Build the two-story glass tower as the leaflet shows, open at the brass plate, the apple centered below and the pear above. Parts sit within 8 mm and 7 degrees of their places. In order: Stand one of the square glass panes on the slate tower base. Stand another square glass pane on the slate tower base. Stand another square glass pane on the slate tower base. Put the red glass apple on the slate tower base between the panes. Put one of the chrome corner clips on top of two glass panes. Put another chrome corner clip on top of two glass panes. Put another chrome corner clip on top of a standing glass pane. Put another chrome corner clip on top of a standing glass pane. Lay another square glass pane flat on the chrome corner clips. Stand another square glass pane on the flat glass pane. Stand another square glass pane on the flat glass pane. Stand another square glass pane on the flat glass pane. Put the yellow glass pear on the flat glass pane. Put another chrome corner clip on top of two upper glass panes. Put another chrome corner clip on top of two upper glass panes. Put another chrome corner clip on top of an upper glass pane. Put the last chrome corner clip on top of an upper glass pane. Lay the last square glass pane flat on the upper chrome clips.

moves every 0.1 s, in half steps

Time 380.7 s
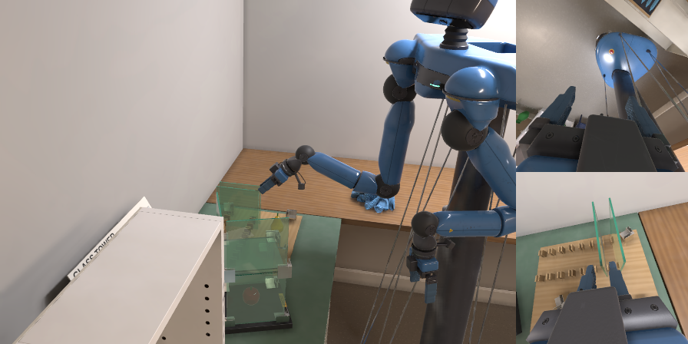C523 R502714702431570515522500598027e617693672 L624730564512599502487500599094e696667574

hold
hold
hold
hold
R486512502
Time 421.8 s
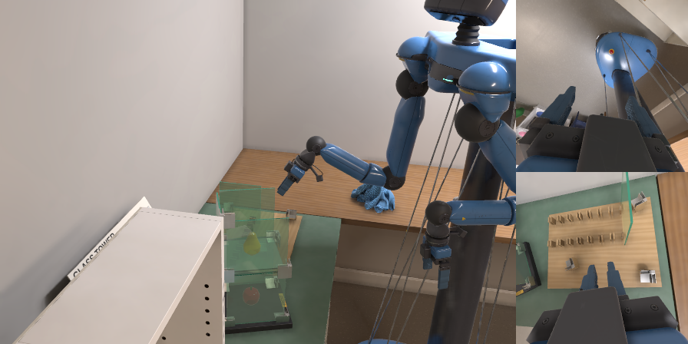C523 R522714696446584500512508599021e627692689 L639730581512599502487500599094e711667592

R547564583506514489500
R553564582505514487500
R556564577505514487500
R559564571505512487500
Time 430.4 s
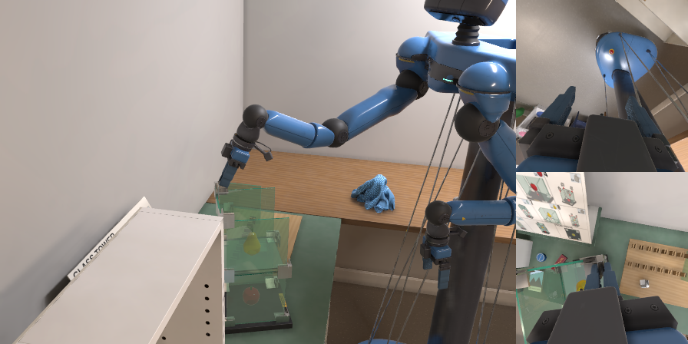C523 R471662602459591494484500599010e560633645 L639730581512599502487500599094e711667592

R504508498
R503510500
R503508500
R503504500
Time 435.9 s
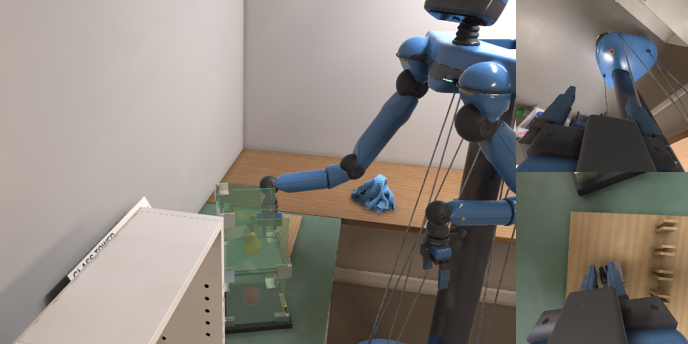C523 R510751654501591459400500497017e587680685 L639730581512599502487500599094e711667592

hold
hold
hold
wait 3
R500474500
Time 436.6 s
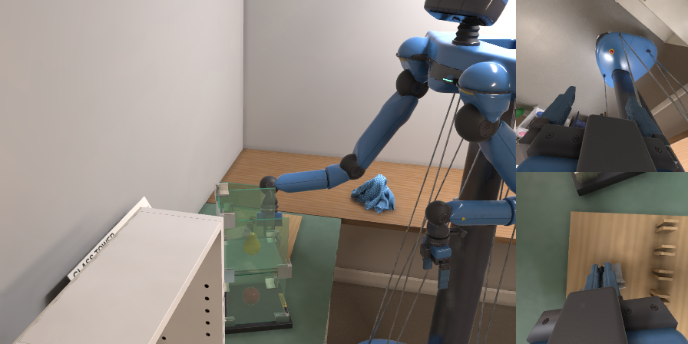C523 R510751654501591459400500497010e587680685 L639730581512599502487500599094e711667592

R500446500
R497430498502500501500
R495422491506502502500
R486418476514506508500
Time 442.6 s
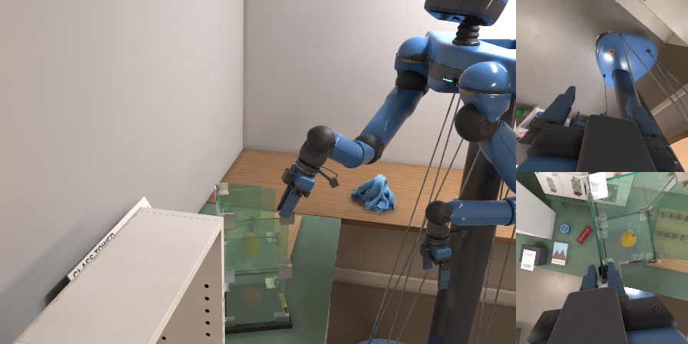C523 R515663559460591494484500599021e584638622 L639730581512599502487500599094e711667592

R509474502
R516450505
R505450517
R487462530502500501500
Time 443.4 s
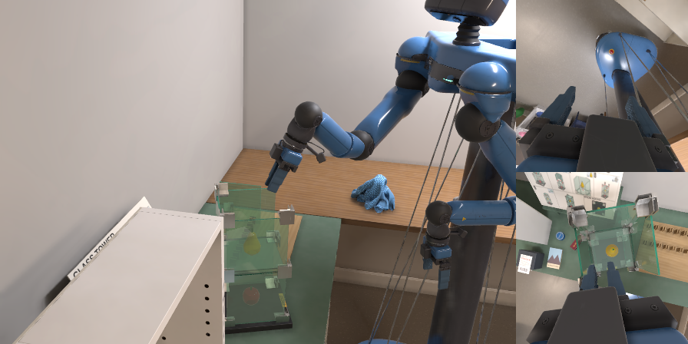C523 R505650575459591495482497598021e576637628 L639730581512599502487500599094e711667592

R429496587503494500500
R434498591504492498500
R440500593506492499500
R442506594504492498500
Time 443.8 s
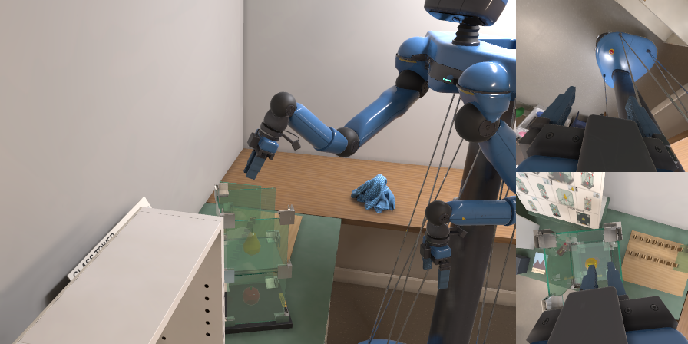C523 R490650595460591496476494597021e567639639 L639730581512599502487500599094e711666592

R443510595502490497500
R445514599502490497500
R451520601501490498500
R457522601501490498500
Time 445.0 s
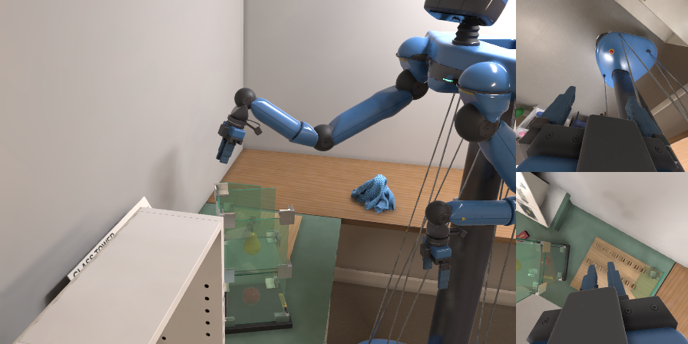C523 R466668663465592484454498589021e557650680 L639730581512599502487500599094e711666592

R491542602493498505500
R492544601493500505500
R496548599493500505500
R498550600493502505500
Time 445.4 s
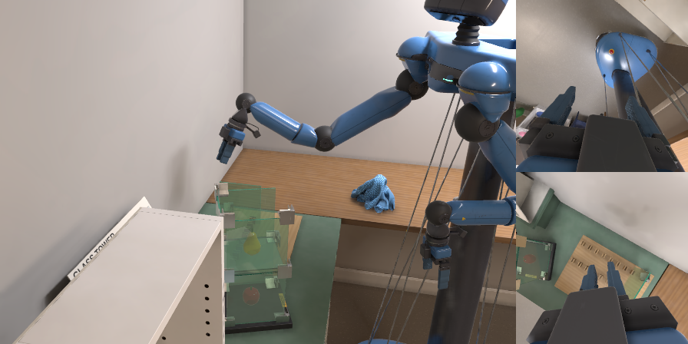C523 R464678686462590479453501588021e560656693 L639730581512599502487500599094e711666592

R501552600495506506500
R505554598494508508500
R508556597495512509500
R510558597497514508500
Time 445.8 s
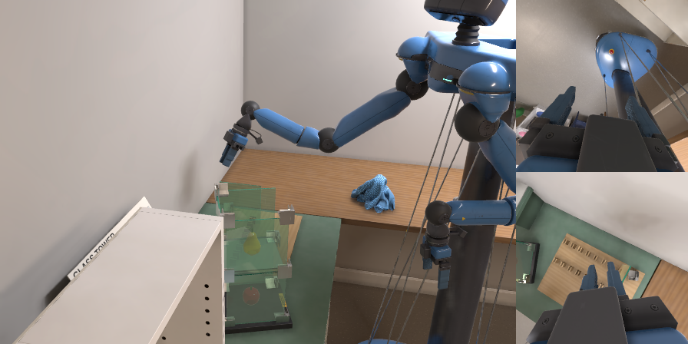C523 R465690708456587478459502591021e566661704 L639730581512599502487500599094e711667592

R512558595497516508500
R513560594498520509500
R517562592499524507500
R519562586502524507500
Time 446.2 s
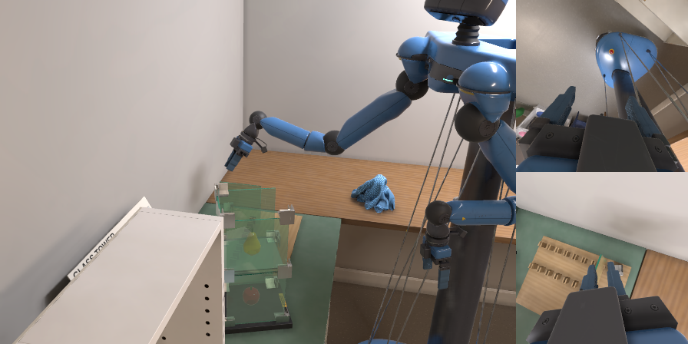C523 R469704729448584483472502596021e574666711 L639730581512599502487500599094e711667592

R516550571502520507500
R513536551502516504500
R507518526
hold
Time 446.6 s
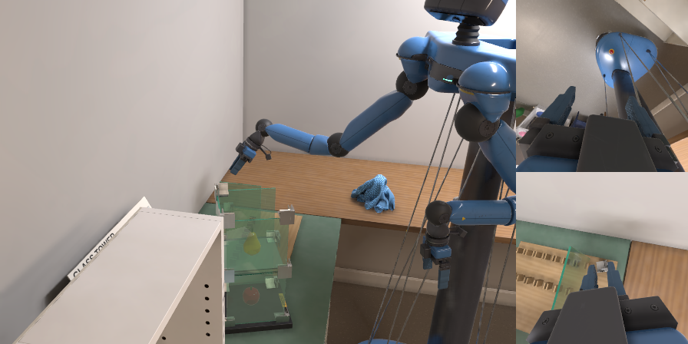C523 R472712741444582490483500599021e578669714 L639730581512599502487500599094e711667592

R500500500500502500500
hold
hold
hold
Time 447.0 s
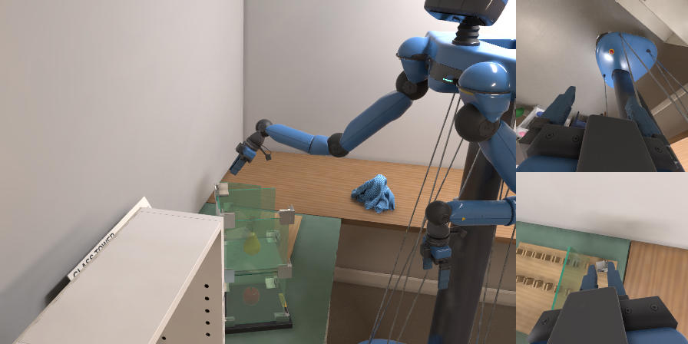C523 R472712741444582491484500599021e578669714 L639730581512599502487500599094e711667592

R500508500e500508500 L500508500e500508500
R500522500e500522500 L500522500e500522500
R500536500e500536500 L500536500e500536500
R500546500e500542500 L500546500e500542500
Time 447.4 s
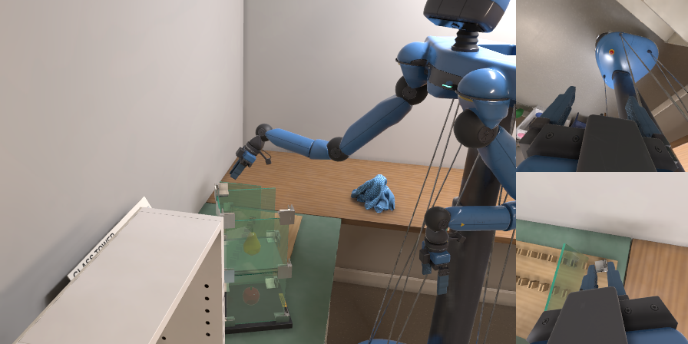C523 R472719741444582491484500599021e578674714 L639737581512599502487500599094e711671592

R500552500e500542500 L500552500e500542500
R500544500e500540500 L500546500e500540500
R500536500e500540500 L500538500e500540500
R500536500e500540500 L500536500e500540500
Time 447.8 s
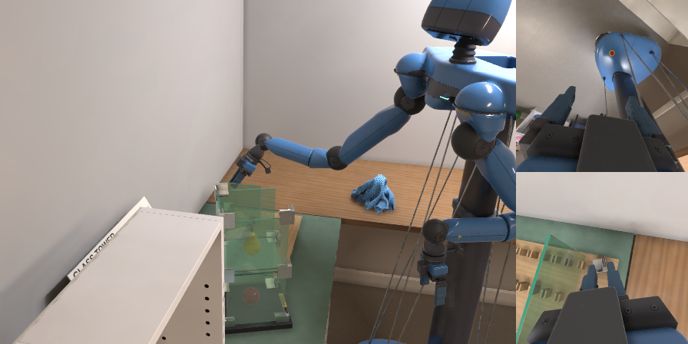C523 R472729741444582491484500599021e578683714 L639747581512599502487500599094e711680592

R500538500e500540500 L500538500e500540500
R500540500e500540500 L500540500e500540500
R500538500e500540500 L500538500e500540500
R500530500e500540500 L500530500e502540501
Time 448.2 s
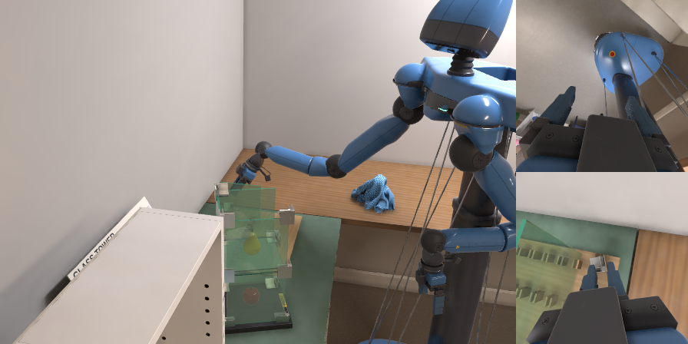C523 R472737741444582491484500599021e578692714 L639755581512599502487500599094e711689592

R500514500e500528500 L500514500e502526501
hold
hold
hold
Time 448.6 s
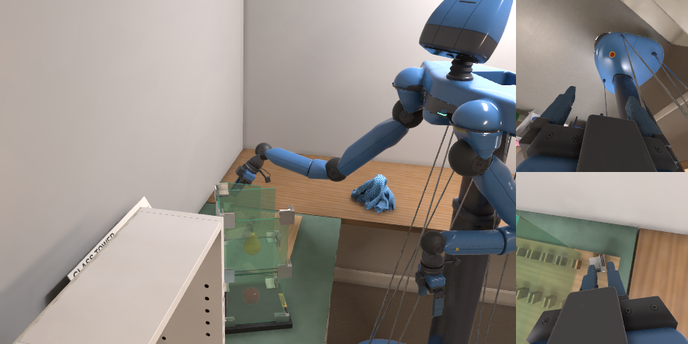C523 R472738741443582491484500599021e578695714 L639756581512599502487500599094e711693592

hold
R494510498
R488520496500498500500
R485522496
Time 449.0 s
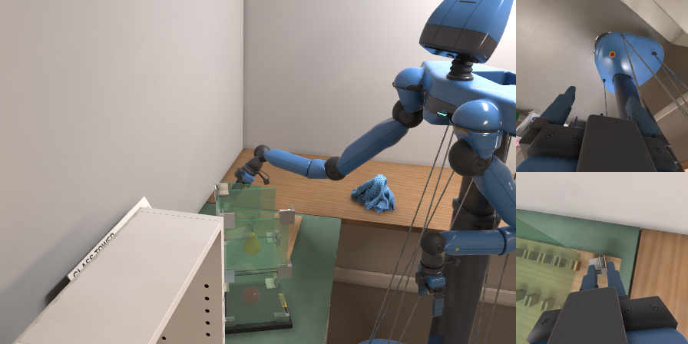C523 R470741740444582490483500599021e577694714 L639756581512599502487500599094e711693592

R487518497
R492510497
hold
R500498500
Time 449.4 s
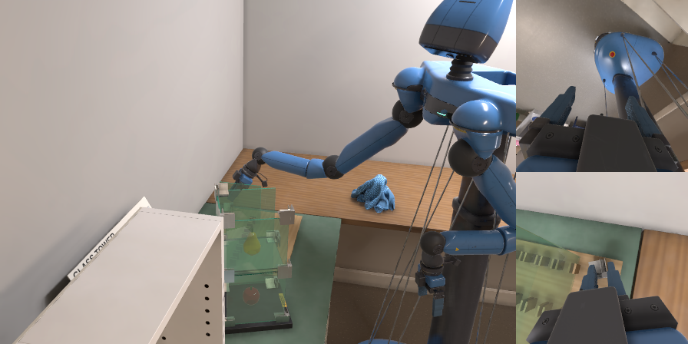C523 R468743740444582490483500599021e575693714 L639756581512599502487500599094e711693592

hold
R499502502500502500500
R489514501500508500500
R479526501502512501500
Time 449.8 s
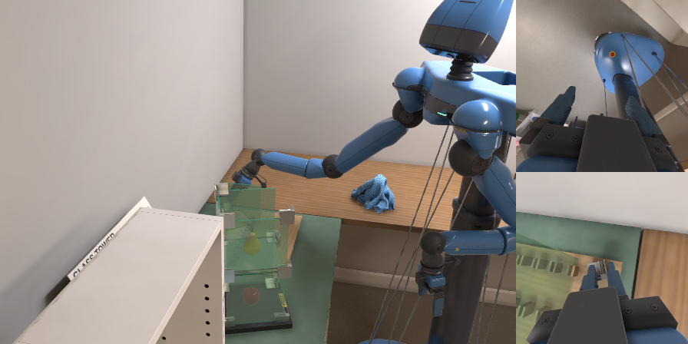C523 R467745740443582493487500599021e574692714 L639756581512599502487500599094e711693592

R474532500502510501500
R477532497
R487518497
hold
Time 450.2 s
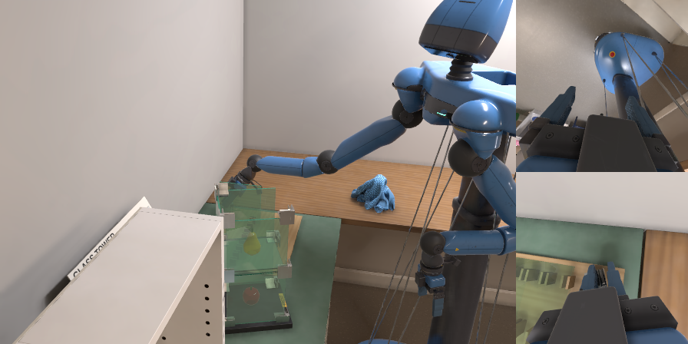C523 R463751740443582495490500600021e570687714 L639756581512599502487500599094e711693592

hold
hold
R500500500500500500478
hold
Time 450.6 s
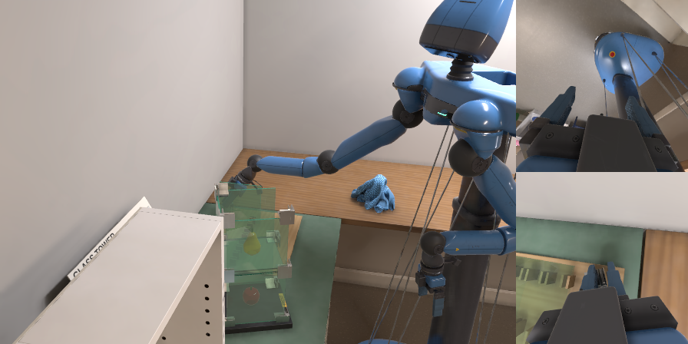C523 R463750740443582495490499600021e570687714 L639756581512599502487500599094e711693592

hold
hold
hold
hold
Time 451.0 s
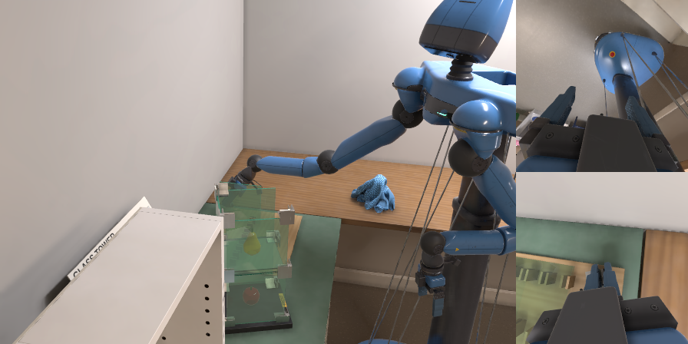C523 R463750740443582495490499600010e570687714 L639756581512599502487500599094e711693592

hold
hold
R500482500
R500464500
R500450500
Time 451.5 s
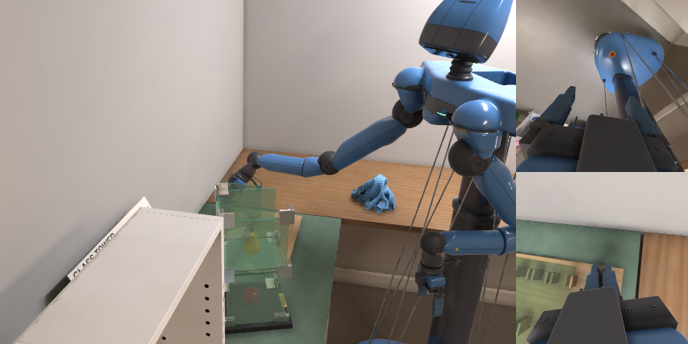C523 R463746740443582495491500600010e570688714 L639756581512599502487500599094e711693592

R500446500
R500452500
R500464500
R500480500
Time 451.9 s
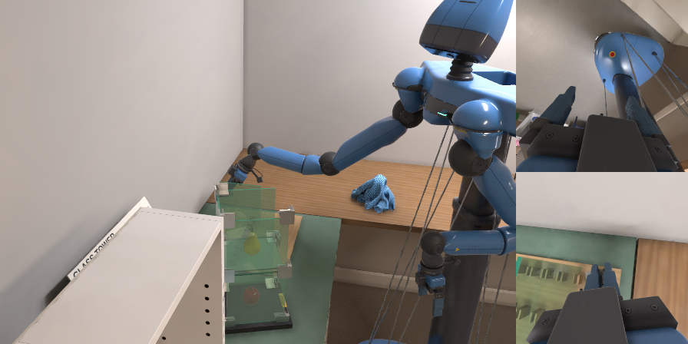C523 R463736740443582495490499600010e571689714 L639756581512599502487500599094e711693592

hold
hold
hold
R500492500e500492500 L501492498e502492501
R500480500e500480500 L501480498e502480501
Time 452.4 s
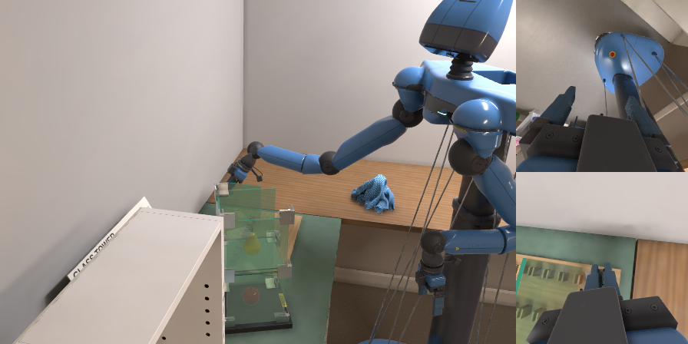C523 R463735740443582495490499600010e571688714 L639755581512599502487500599094e711692592

R500466500e500466500 L500468500e500466500
R503456500e500458500 L502458501e500460500
R503446500e500458500 L502448501e500456500
R500450500e499458502 L500450500e500458500
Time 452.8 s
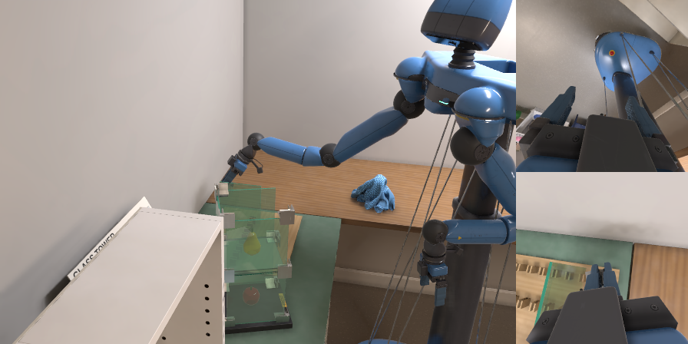C523 R463724740443582495490499600010e571680714 L639745581512599502487500599094e711684592

R500454500e499458502 L500454500e500460500
R500458500e500460500 L500458500e500460500
R500458500e500460500 L500460500e500460500
R500460500e500460500 L500462500e500460500
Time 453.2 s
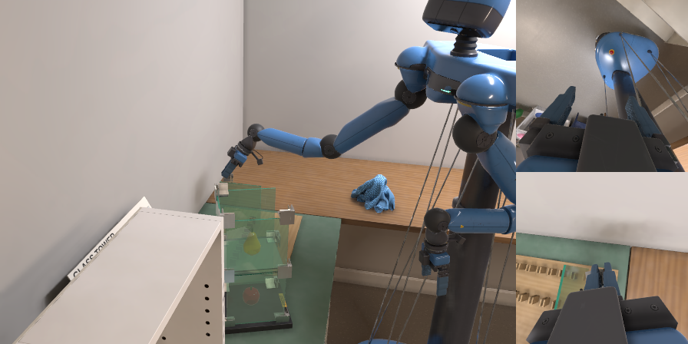C523 R463715740443582495490499600010e571671714 L639735581512599502487500599094e711675592

R501462498e500460500 L500464500e500460500
R501462498e500460500 L500462500e500460500
R500458500e500458500 L500458500e500460500
R500458500e499458502 L500458500e500460500
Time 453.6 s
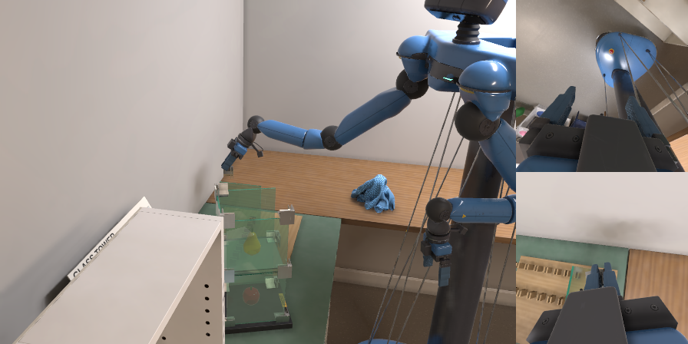C523 R463706740443582495490499600010e571662714 L639726581512599502487500599094e711666592

R500462500e500458500 L500464500e500460500
R500472500e500460500 L501474498e499460502
R500484500e500476500 L501486498e499476502
hold
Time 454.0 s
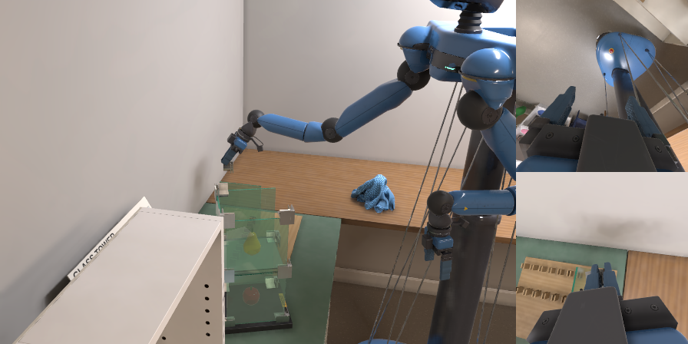C523 R463701740443582495490499600010e571654714 L639722581512599502487500599094e711658592

L500498500
hold
hold
R502496497498500499500
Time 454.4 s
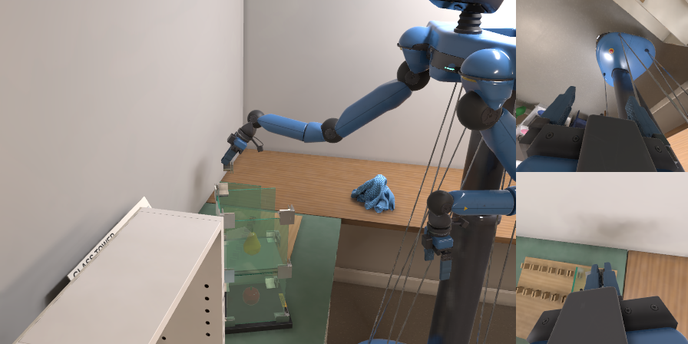C523 R463701740443582495490500600010e571654714 L639722581512599502487500599094e711658592

R504480478501500493500
R505462455501498486500
R507448432502498481500
R507440417503500480500
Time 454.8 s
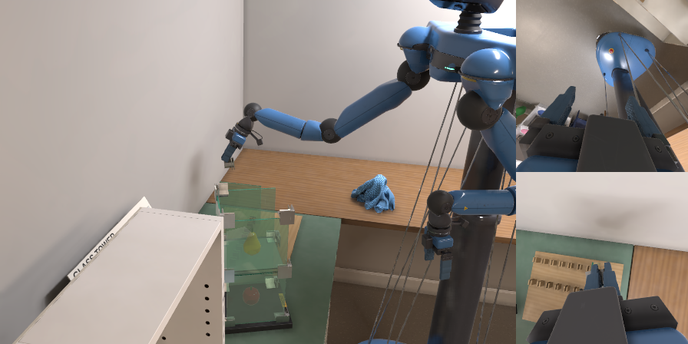C523 R464693729452588495490500599010e569653710 L639722581512599502487500599094e711658592

R506438408505500484500
R508438405507500488500
R510442403506502492500
R510444403505502494500
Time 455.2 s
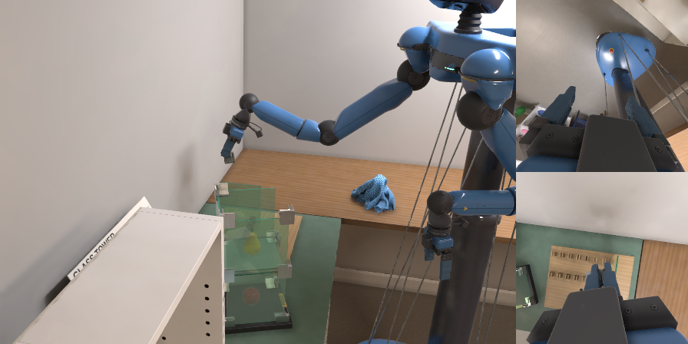C523 R465680708459591500491496599010e565652699 L639722581512599502487500599094e711658592

R512446403505502497500
R514448401506502499500
R518452400506500502500
R521452399505500504500
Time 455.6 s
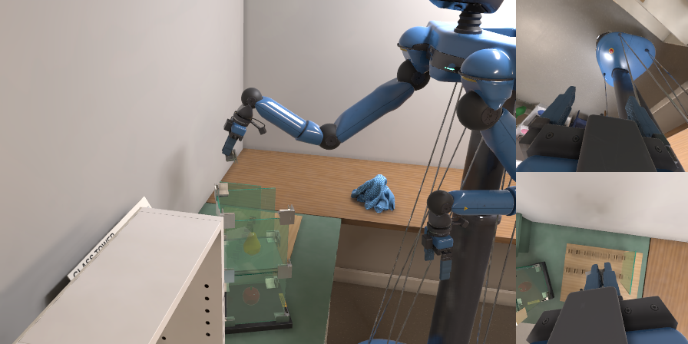C523 R468669685459591504491492599010e564651688 L639722581512599502487500599094e711658592

R527456401502502504500
R529456401501502506500
R532460401499500507500
R535462400498500509500
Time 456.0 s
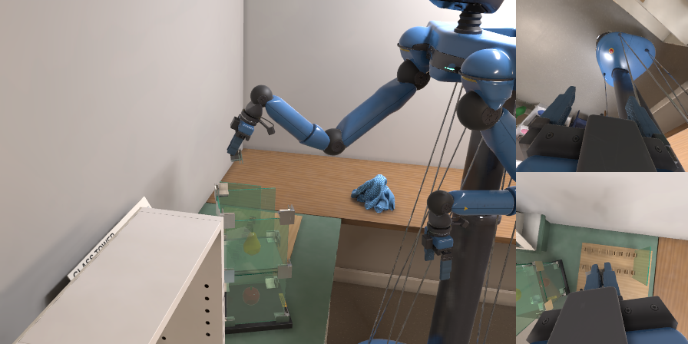C523 R475659663454589505493491599010e566652676 L639722581512599502487500599094e711658592

R541464400498500509500
R545466401498498509500
R548468403495498509500
R552472404495498509500
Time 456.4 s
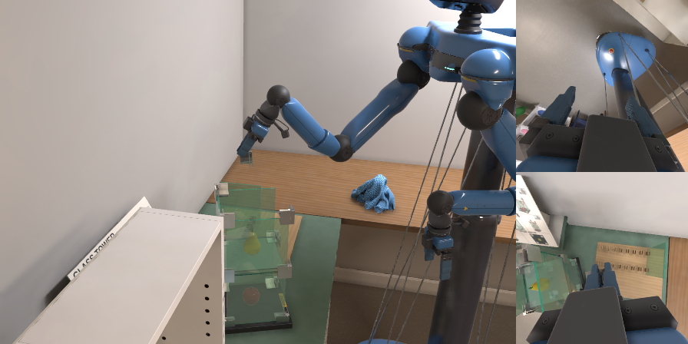C523 R485652641448585503493492599010e570654664 L639722581512599502487500599094e711658592

R557476408494496508500
R560480407494494508500
R563488410492494507500
R565496411492494504500
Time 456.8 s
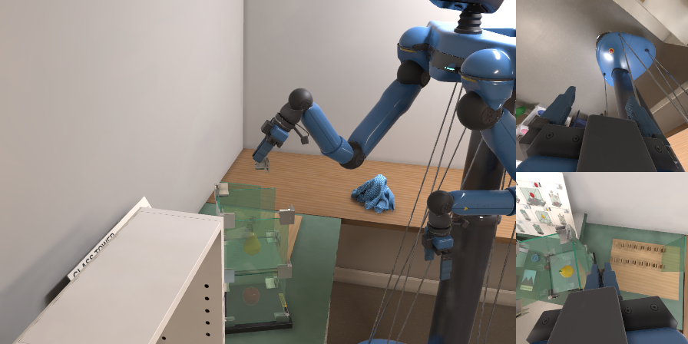C523 R498648620443582496489497599010e578656654 L639722581512599502487500599094e711658592

R560506420493492502500
R552516434494492501500
R532528459
R515534481498498499500
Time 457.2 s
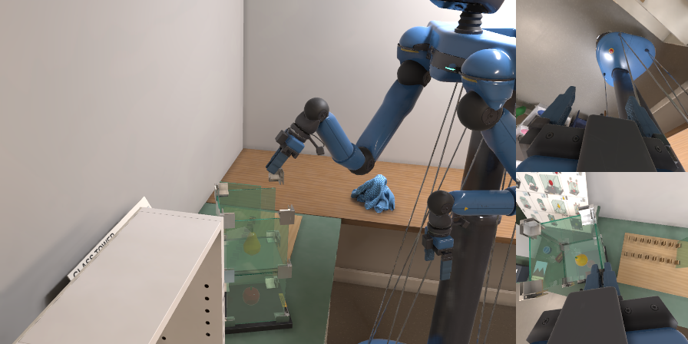C523 R507653607443581492485500599010e585659650 L639722581512599502487500599094e711658592

R504524495
hold
R500500500
hold
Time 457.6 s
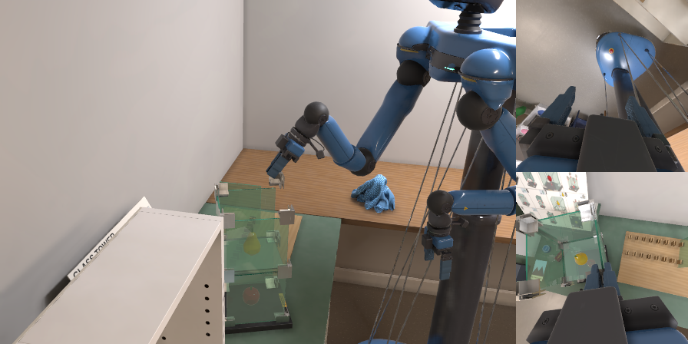C523 R507655607443582491485500599010e587661650 L639722581512599502487500599094e711658592

hold
R501502498
R500508497
R498510499
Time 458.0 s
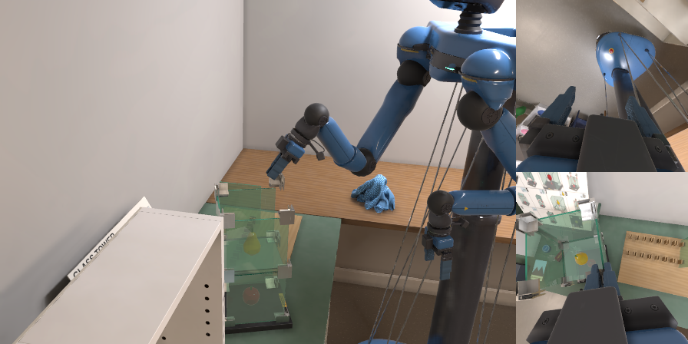C523 R507656607443582491485500599010e587661650 L639722581512599502487500599094e711658592

R498510499
R500510500
R501510498
R501510498
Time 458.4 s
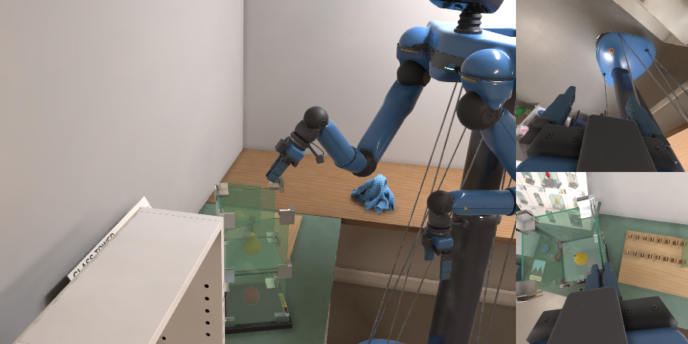C523 R507659606443582491485500599010e588662651 L639722581512599502487500599094e711658592

R500510500
R499510502
R497510500
R497510500
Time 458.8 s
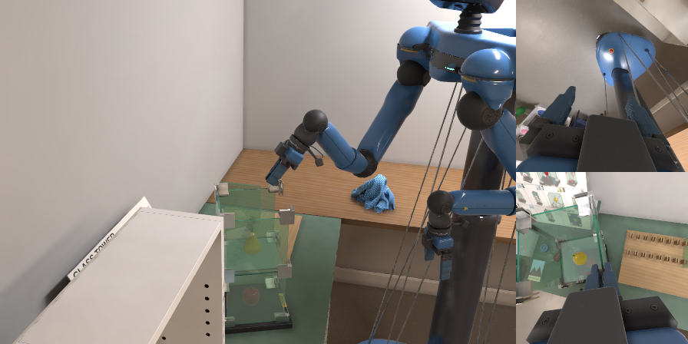C523 R507661606443582491485500599010e589663652 L639722581512599502487500599094e711658592

R497508500
R497508500
hold
R500502500
hold
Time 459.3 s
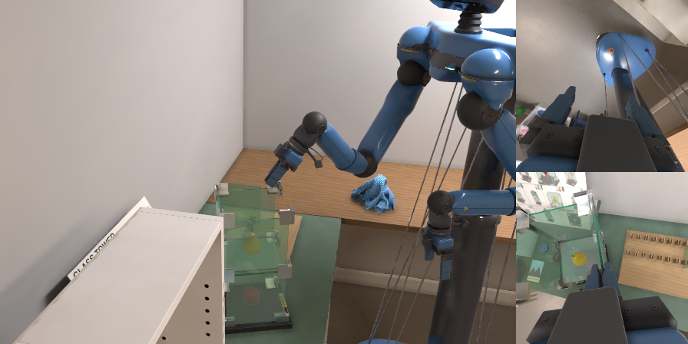C523 R506663607443582491485500599010e589663652 L639722581512599502487500599094e711658592

hold
R501500498500500500511
hold
R503498500
R503498500498500499500
hold
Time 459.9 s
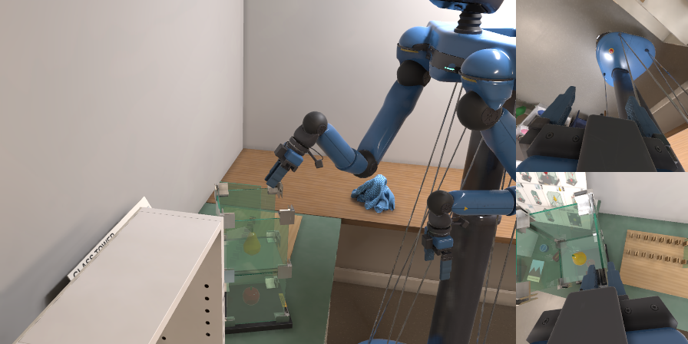C523 R507662606443582491485500599021e589663652 L639722581512599502487500599094e711658592

hold
R499500502
hold
R500500500
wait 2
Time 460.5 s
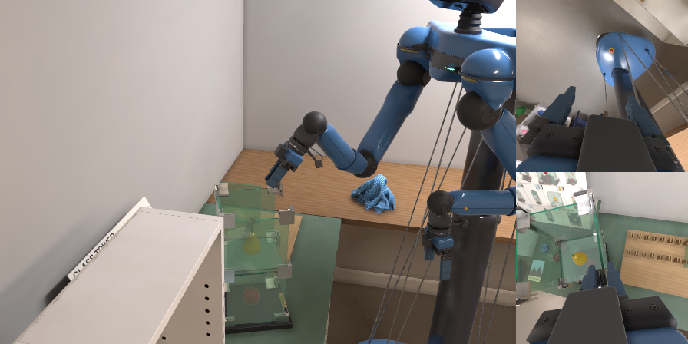C523 R507662606443582491485501599021e589663652 L639722581512599502487500599094e711658592

R515476504500500500505
R525456507
R513454513
R490464523500502500500
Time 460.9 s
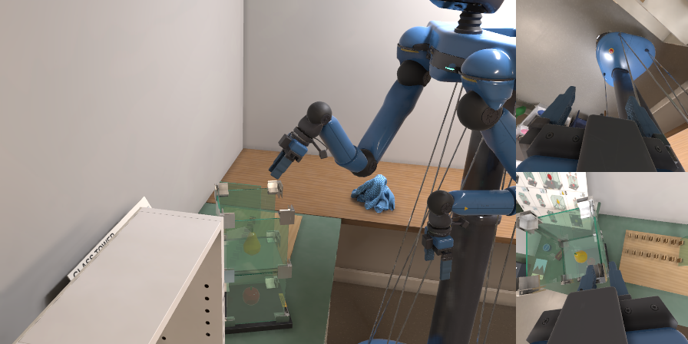C523 R509654609443582491485501599026e588662651 L639722581512599502487500599094e711658592

R458472538496504499500
R431482553492508497500
R425496573492514494500
R432512587491520493500
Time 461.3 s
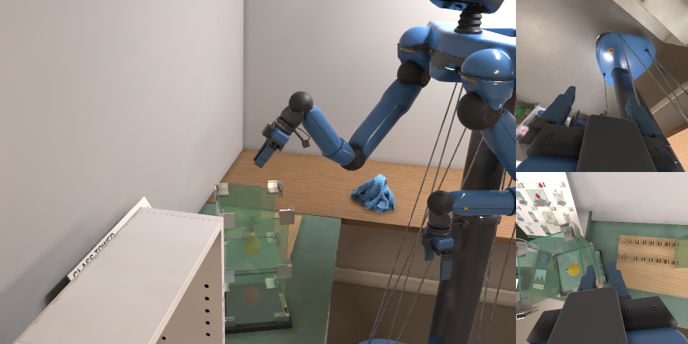C523 R495652622445583491494506600026e579658656 L639722581512599502487500599094e711658592

R449530595492522494500
R463544596495524493500
R474556594497522490500
R480562594500520490500
